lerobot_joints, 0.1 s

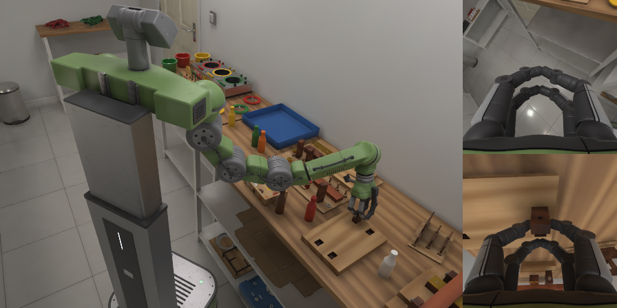R joints 60 33 32 51 117 134 94, 324 -736 75, -11 -24 -96, 88 -48 2, 22, tips 18 -18 145, 18 20 146, -18 4 144, -18 -4 144. L joints 31 -27 62 109 43 -122 101, 460 418 183, 62 35 -70, 12 -93 -35, 0, tips 18 8 141, 18 -2 142, -18 -5 141, -18 5 141. Torso joints 667. Base. Camera -671 -682 961, 72 37 -59, 48 -88 4
{"right_j1.pos": 60.5, "right_j2.pos": 32.7, "right_j3.pos": 31.7, "right_j4.pos": 50.8, "right_j5.pos": 117.4, "right_j6.pos": 134.1, "right_j7.pos": 93.9, "right_grip.pos": 18, "right_thumb_x.pos": 18.4, "right_thumb_y.pos": -17.8, "right_thumb_z.pos": 144.7, "right_index_x.pos": 18.4, "right_index_y.pos": 20.5, "right_index_z.pos": 145.5, "right_middle_x.pos": -18.4, "right_middle_y.pos": 4.2, "right_middle_z.pos": 144.3, "right_ring_x.pos": -18.4, "right_ring_y.pos": -4.3, "right_ring_z.pos": 144.3, "left_j1.pos": 31.0, "left_j2.pos": -26.6, "left_j3.pos": 61.7, "left_j4.pos": 108.7, "left_j5.pos": 43.3, "left_j6.pos": -122.1, "left_j7.pos": 101.5, "left_grip.pos": 0, "left_thumb_x.pos": 18.4, "left_thumb_y.pos": 7.7, "left_thumb_z.pos": 141.3, "left_index_x.pos": 18.4, "left_index_y.pos": -2.1, "left_index_z.pos": 141.9, "left_middle_x.pos": -18.4, "left_middle_y.pos": -4.8, "left_middle_z.pos": 141.4, "left_ring_x.pos": -18.4, "left_ring_y.pos": 5.0, "left_ring_z.pos": 141.1, "t1.pos": 666.9, "forward.pos": 0.0, "left.pos": 0.0, "turn_left.pos": 0.0}

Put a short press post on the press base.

{"right_j1.pos": 60.4, "right_j2.pos": 32.7, "right_j3.pos": 31.6, "right_j4.pos": 50.8, "right_j5.pos": 117.4, "right_j6.pos": 134.0, "right_j7.pos": 94.0, "right_grip.pos": 6, "right_thumb_x.pos": 18.4, "right_thumb_y.pos": -4.3, "right_thumb_z.pos": 138.2, "right_index_x.pos": 18.4, "right_index_y.pos": -1.5, "right_index_z.pos": 134.5, "right_middle_x.pos": -18.4, "right_middle_y.pos": -14.8, "right_middle_z.pos": 131.3, "right_ring_x.pos": -18.4, "right_ring_y.pos": 14.7, "right_ring_z.pos": 131.3, "left_j1.pos": 30.9, "left_j2.pos": -26.6, "left_j3.pos": 61.7, "left_j4.pos": 108.7, "left_j5.pos": 43.3, "left_j6.pos": -122.1, "left_j7.pos": 101.5, "left_grip.pos": 0, "left_thumb_x.pos": 18.4, "left_thumb_y.pos": 2.8, "left_thumb_z.pos": 138.4, "left_index_x.pos": 18.4, "left_index_y.pos": 6.6, "left_index_z.pos": 137.2, "left_middle_x.pos": -18.4, "left_middle_y.pos": 5.4, "left_middle_z.pos": 136.5, "left_ring_x.pos": -18.4, "left_ring_y.pos": -5.4, "left_ring_z.pos": 136.2, "t1.pos": 666.8, "forward.pos": 0.1, "left.pos": 0.0, "turn_left.pos": 0.0}
